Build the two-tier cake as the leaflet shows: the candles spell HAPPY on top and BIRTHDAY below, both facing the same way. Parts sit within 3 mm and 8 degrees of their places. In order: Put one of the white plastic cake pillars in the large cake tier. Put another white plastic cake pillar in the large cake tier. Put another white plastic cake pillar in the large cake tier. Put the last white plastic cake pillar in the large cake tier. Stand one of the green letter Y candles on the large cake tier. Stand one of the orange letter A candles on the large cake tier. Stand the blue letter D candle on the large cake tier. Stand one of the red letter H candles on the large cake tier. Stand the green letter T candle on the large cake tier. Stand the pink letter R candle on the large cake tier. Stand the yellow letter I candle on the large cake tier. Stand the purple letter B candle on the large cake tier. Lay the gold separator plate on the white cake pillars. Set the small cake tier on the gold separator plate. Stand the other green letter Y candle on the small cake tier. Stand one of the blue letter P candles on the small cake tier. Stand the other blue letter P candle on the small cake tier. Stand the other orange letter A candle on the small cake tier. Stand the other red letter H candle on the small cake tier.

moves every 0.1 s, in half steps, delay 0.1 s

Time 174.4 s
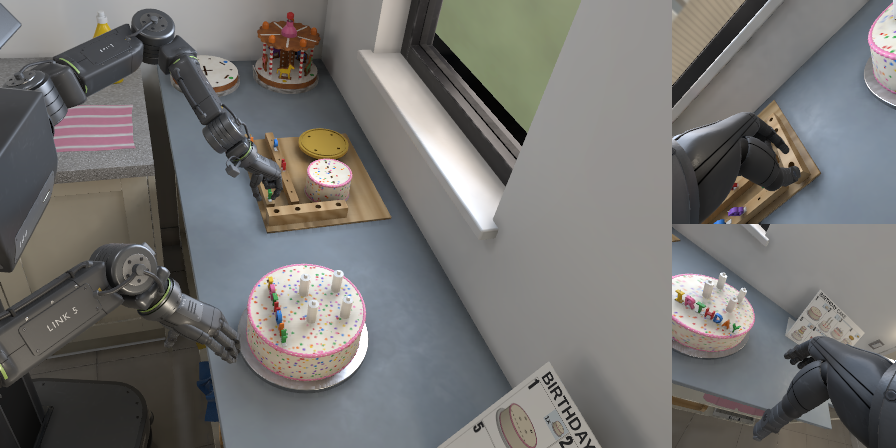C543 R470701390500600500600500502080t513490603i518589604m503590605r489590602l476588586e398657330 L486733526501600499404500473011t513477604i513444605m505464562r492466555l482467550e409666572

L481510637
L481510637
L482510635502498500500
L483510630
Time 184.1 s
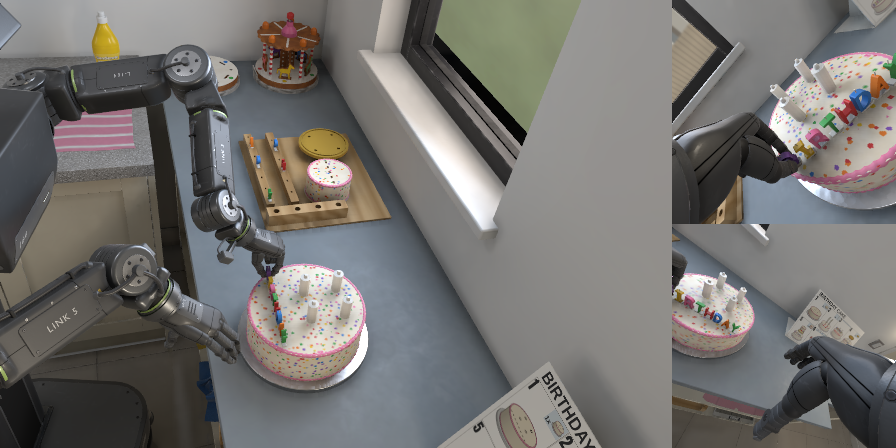C543 R470701389500600500600500501080t513490603i518589604m503590605r489590602l476588586e398657330 L492734460504600503403505477000t513470605i514452606m506463556r491465549l482466545e445658518

Lt500502500
Lt500502500i500499500
Lt500503500i500498500
Lt500505500i499494500m500500501r500500501l500500501
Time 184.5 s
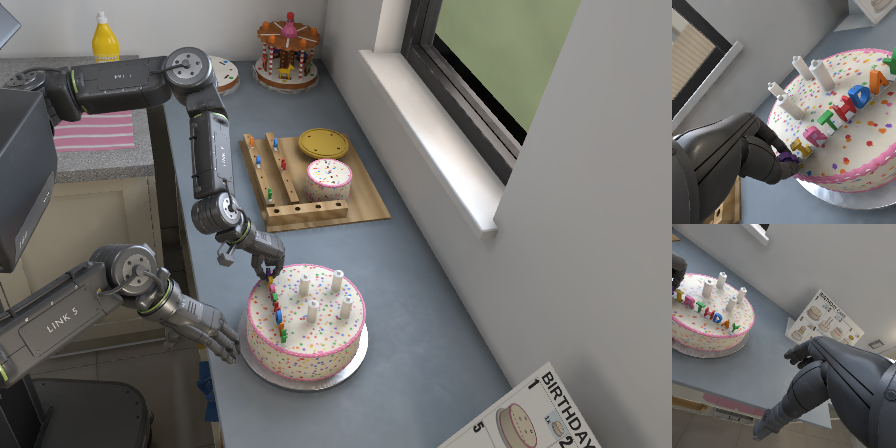C543 R470701389500600500600500501080t513490603i518589604m503590605r489590602l476588586e398657330 L492735460504600503403505477002t513472605i513451606m506463556r491465549l482466545e445658518

Li499493500m500500502r500502502
Lm500499503r500502503
Lm500499503r500501503l500500501
Lm500499503r500501502l500500501
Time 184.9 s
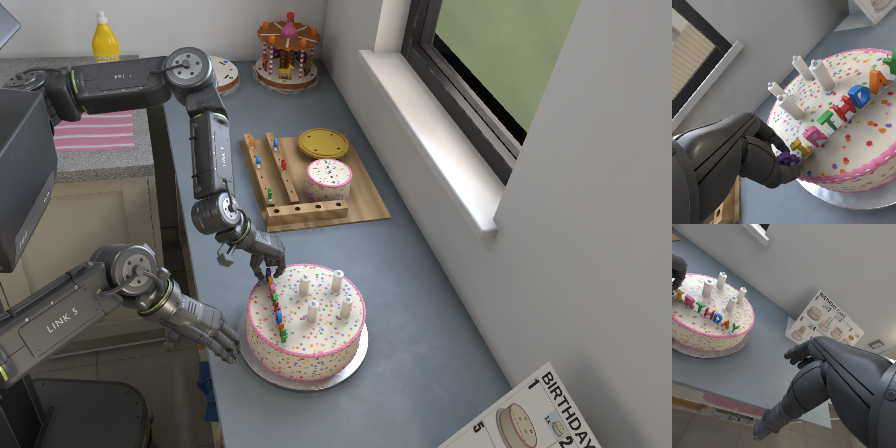C543 R470701389500600500600500501080t513490603i518589604m503590605r489590602l476588586e398657330 L492735460504600503403505477010t513476605i513445606m506463559r491466552l482466546e445658518

Lr500500502l500500501
Ll500500501
L497490503m500500501r500500502l500500501
L497476503l500500501e496482501
L498450502r500500501l501500501e492468502
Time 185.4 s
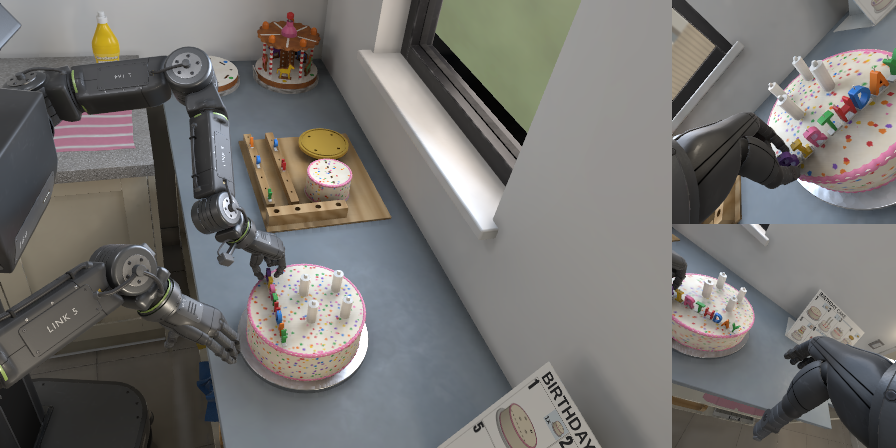C543 R470701389500600500600500501080t513490603i518589604m503590605r489590602l476588586e398657330 L492734460504600503403505477011t513477605i513444606m506462561r491467555l481466548e445657518

L498424502m500501501e486450503
L498404500e478428501
L496394501l500500501e474424502
L496402501e474436504
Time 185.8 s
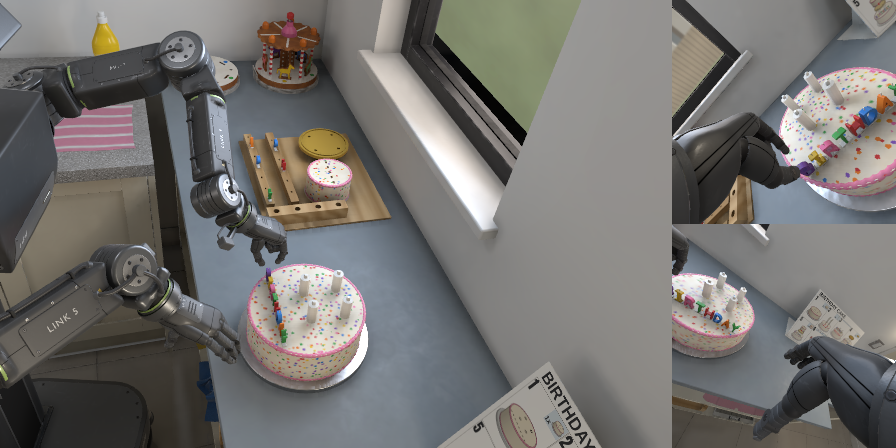C543 R470701389500600500600500501080t513490603i518589604m503590605r489590602l476588586e398657330 L492720460504600503403505477010t513477605i513444606m506463562r491467555l482466549e442647519

L497420503e480456504
L498446502l500501501
hold
L498488502
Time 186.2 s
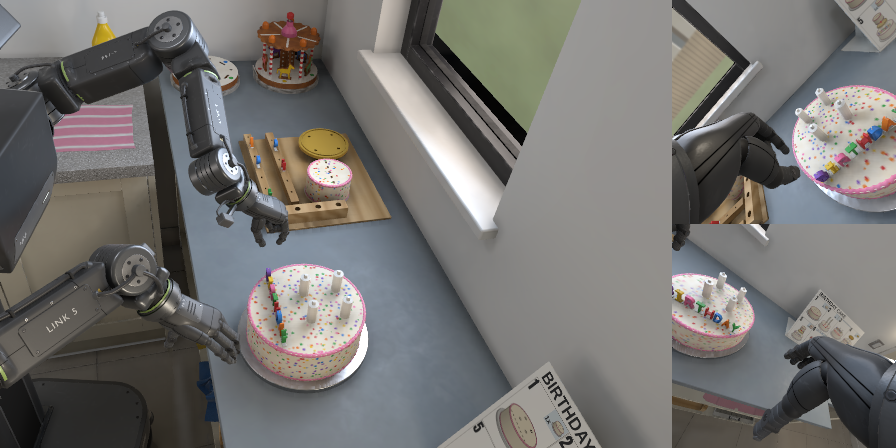C543 R470701389500600500600500501080t513490603i518589604m503590605r489590602l476588586e398657330 L492710460504600503403505477010t513477605i513444606m506463562r491467555l482467550e439641520

hold
Ll501500500
hold
B501501501
B505508509
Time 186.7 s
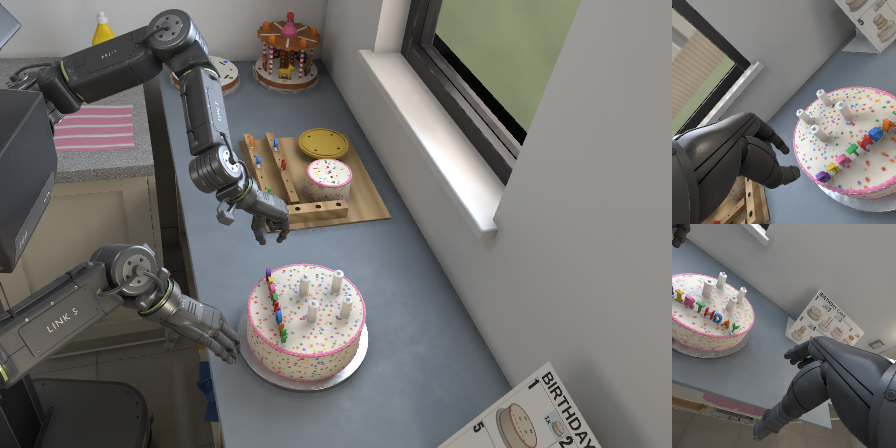C543 R470701389500600500600500502080t513490603i518589604m503590605r489590602l476588586e398657330 L492709460504600503403505477010t513477605i513444606m506463562r491467555l482467550e439641520

B514520524
B522532538
B526540546
B526541546
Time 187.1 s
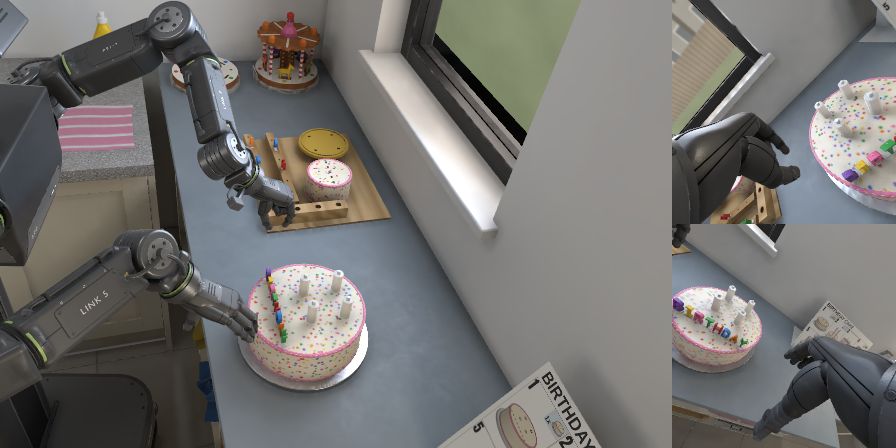C543 R481701409500600501600500510080t513490603i518589604m503590605r489590602l476588586e420657349 L497709481504600504405505469010t513477605i513444606m506463562r491467555l482467550e439641542

B523534539
B515521525
B505508510
hold
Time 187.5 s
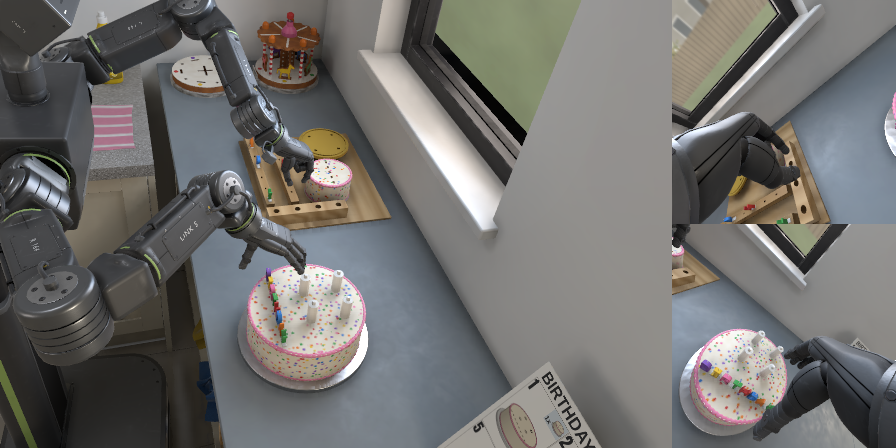C543 R494701438500600499598500520080t513490603i518589604m503590605r489590602l476588586e433658364 L503710512503600503409504460010t513477605i513444606m506463562r491467555l482467550e438640558

B500499500
B501501502
B502503504
B503505505
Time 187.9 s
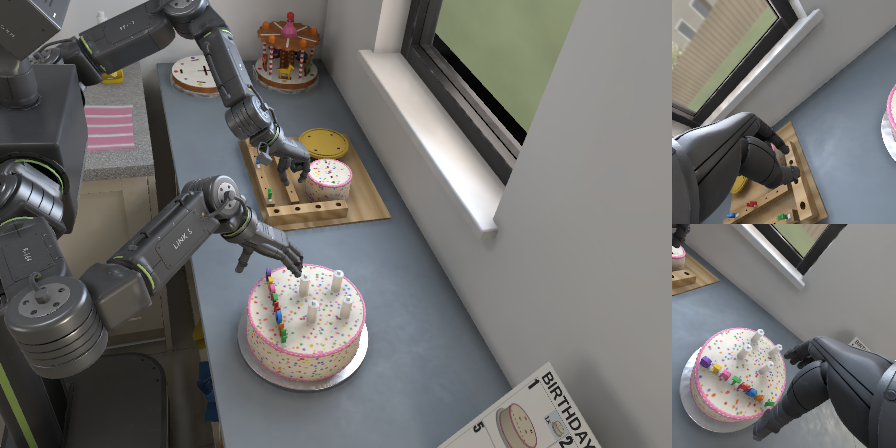C543 R493701435500600501598500520080t513490603i518589604m503590605r489590602l476588586e435657365 L502709508504600505409505460010t513477605i513444606m506463562r491467555l482467550e438641559

B504505506
B504506506
B504506507
B505506507
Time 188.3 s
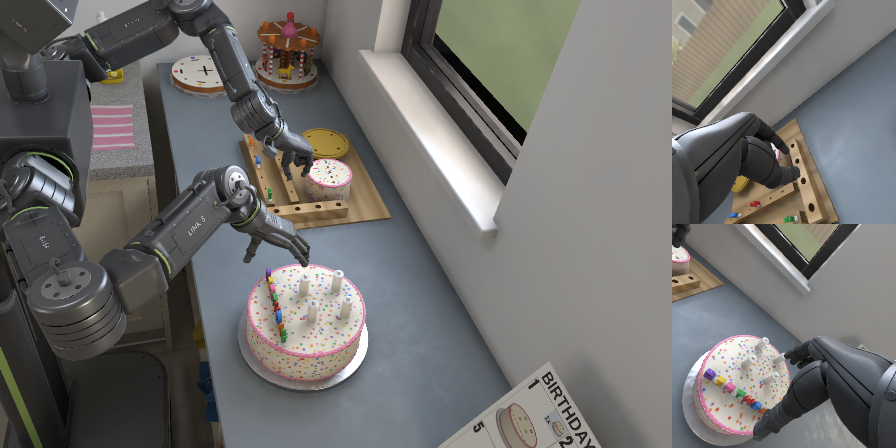C543 R495701441500600500598500522080t513490603i518589604m503590605r489590602l476588586e437657369 L502709515503600504409505458010t513477605i513444606m506463562r491467555l482467550e438641563

B505507508
B505508509
B506508510
B506508510
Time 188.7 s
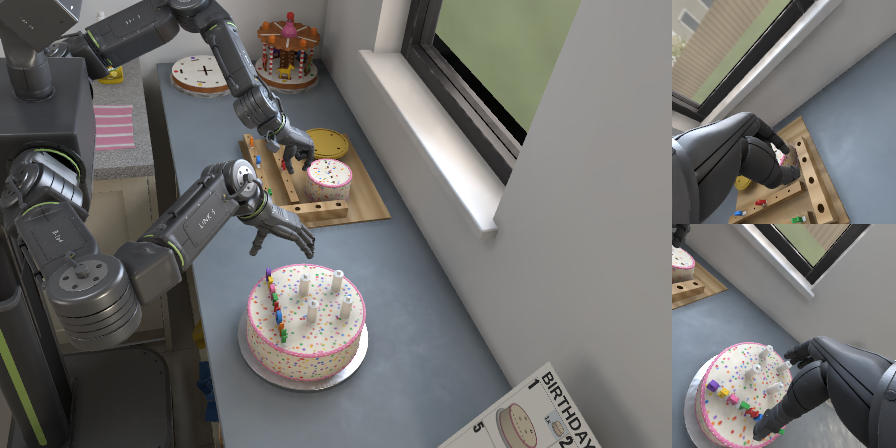C543 R498701448500600500597500524080t513490603i518589604m503590605r489590602l476588586e442657375 L503709522503600504411505455010t513477605i513444606m506463562r491467555l482467550e437641569

B506508510
B506509510
B506509510
B506509510
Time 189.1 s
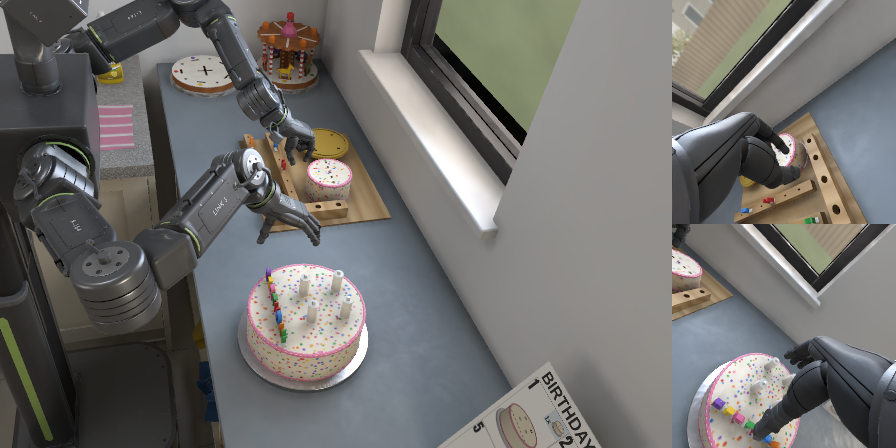C543 R500701456500600500596500527080t513490603i518589604m503590605r489590602l476588586e447657381 L504709530503600504412505453010t513477605i513444606m506463562r491467555l482467550e436641575

B506508510
B506508510
B506508510
B505508509
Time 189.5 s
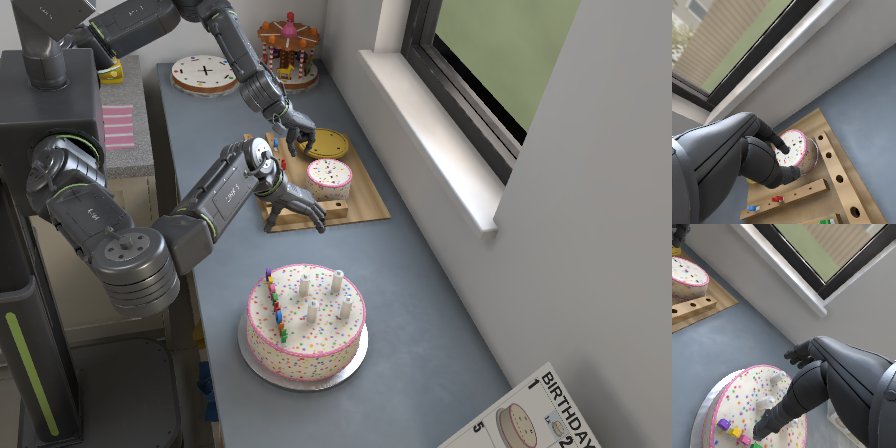C543 R503701465500600500595500530080t513490603i518589604m503590605r489590602l476588586e452657388 L504709539503600504414505450010t513477605i513444606m506463562r491467555l482467550e435641581

B505507509
B505507508
B505506508
B504506507
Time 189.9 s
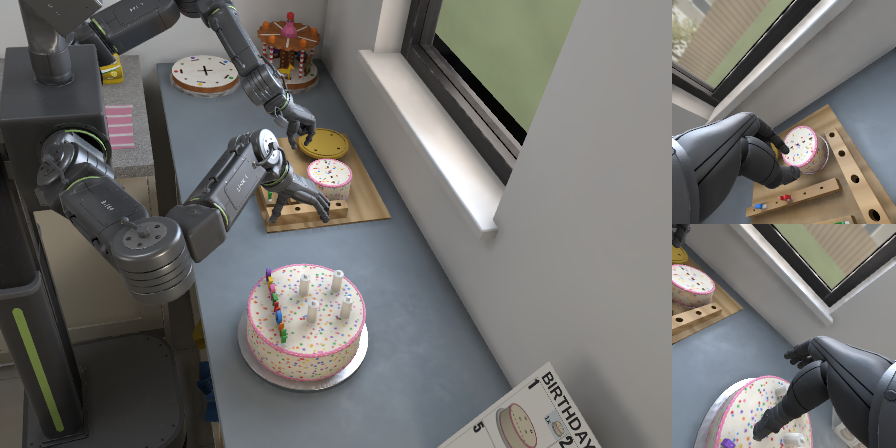C543 R505701472500600500594500533080t513490603i518589604m503590605r489590602l476588586e456657393 L503709546503600505415505448010t513477605i513444606m506463562r491467555l482467550e434641586

B503505506
B503504505
B503503504
B502503503
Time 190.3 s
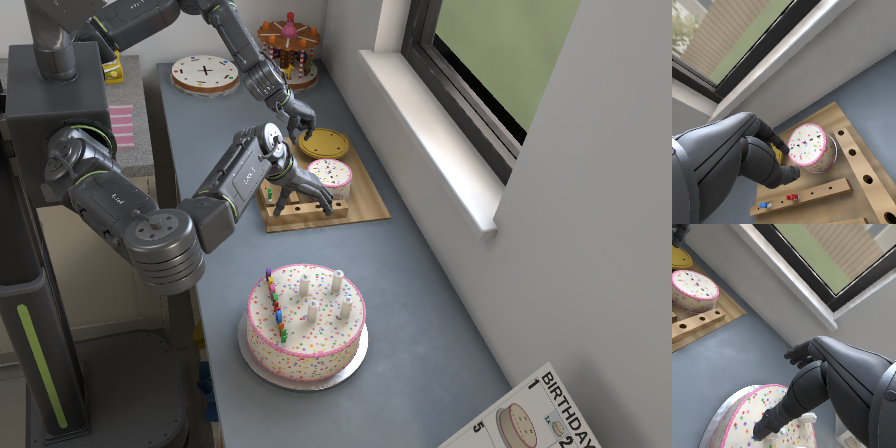C543 R506701477500600500594500535080t513490603i518589604m503590605r489590602l476588586e458657397 L503709551503600505416505446010t513477605i513444606m506463562r491467555l482467550e433641589

hold
B501501501
hold
B500501501
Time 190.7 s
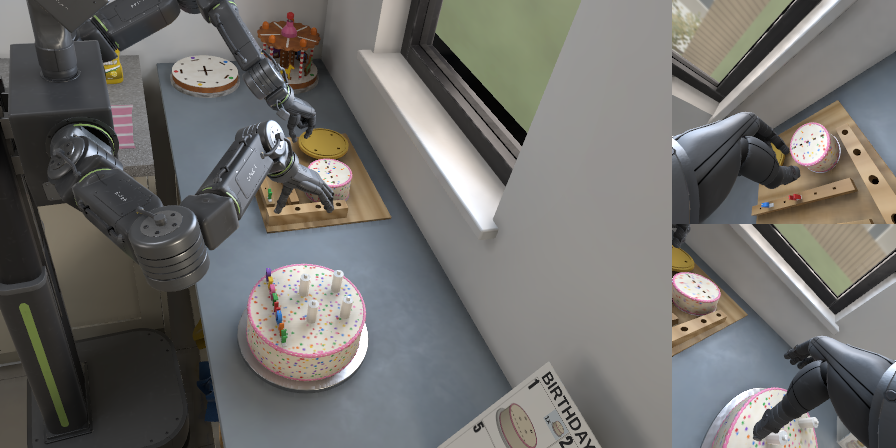C543 R506701478500600500594500535080t513490603i518589604m503590605r489590602l476588586e458657398 L503709552503600505416505446010t513477605i513444606m506463562r491467555l482467550e433641590

B500501502
B501502503
B502503503
B503503503
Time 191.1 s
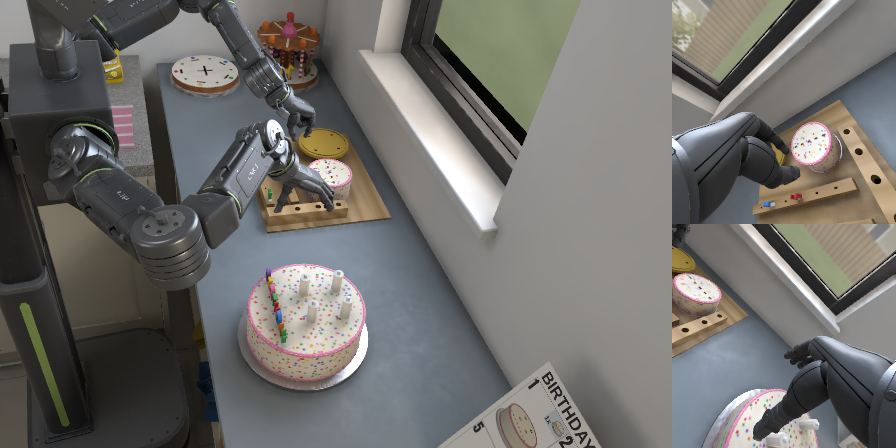C543 R506701479500600500593500536080t513490603i518589604m503590605r489590602l476588586e459657399 L503709553503600505416505445010t513477605i513444606m506463562r491467555l482467550e432641592

B503503504
B503504505
B503504505
B503504505
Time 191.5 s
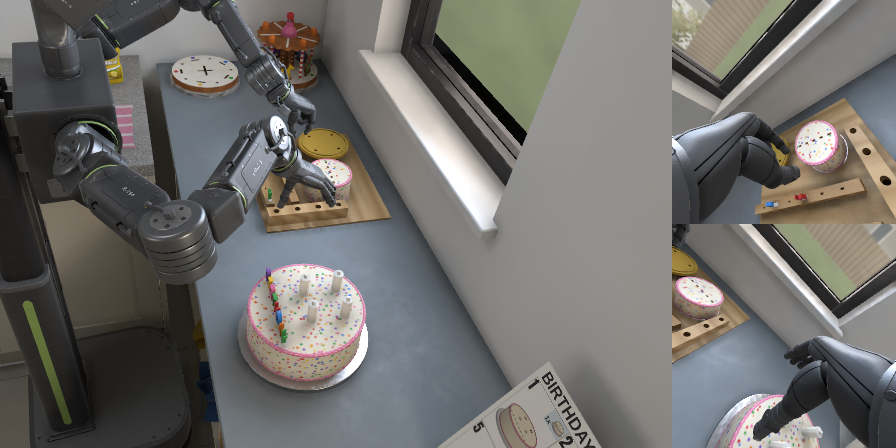C543 R507701483500600500593500537080t513490603i518589604m503590605r489590602l476588586e461657402 L503709557503600505417505444010t513477605i513444606m506463562r491467555l482467550e432641594

B503504505
B502504504
B502503504
B502503503
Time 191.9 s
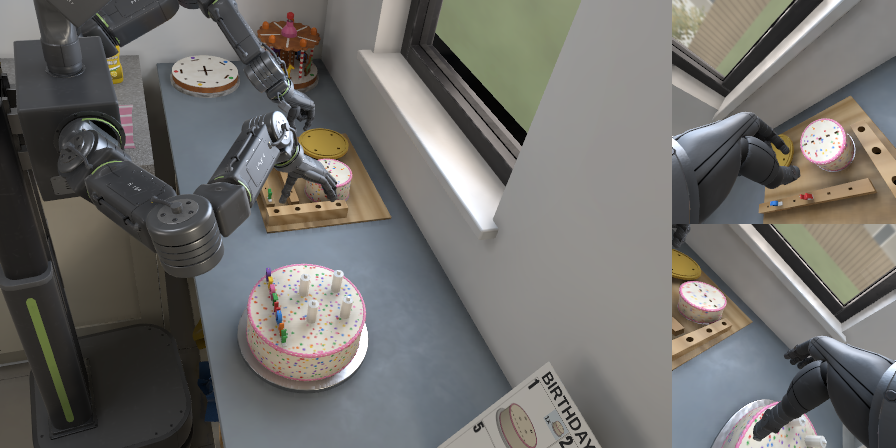C543 R508701487500600500592500538080t513490603i518589604m503590605r489590602l476588586e463657405 L503709561503600505418505443010t513477605i513444606m506463562r491467555l482467550e431641597

B498499498
B493495490
B492492488
hold
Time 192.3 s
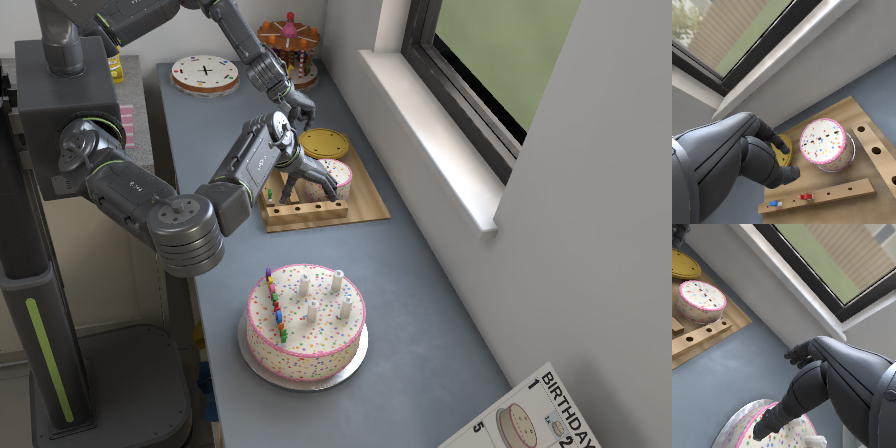C543 R507701484500600500593500537080t513490603i518589604m503590605r489590602l476588586e460657401 L503710558503600504417505444010t513477605i513444606m506463562r491467555l482467550e431641593

hold
hold
hold
hold
